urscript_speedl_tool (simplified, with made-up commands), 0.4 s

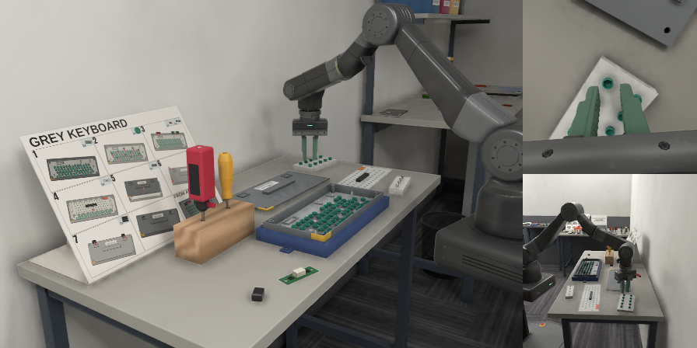R 149 400 1549, 0 100 0, -100 0 8, 20. Base. Camera 448, -1 28 96, 100 2 0

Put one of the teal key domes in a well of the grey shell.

speedl(in_tool([0.004, -0.004, 0.007, 0.00, 0.00, 0.00]), a=5)
rq_move(208)
set_base([0.000, 0.000, 0.000])
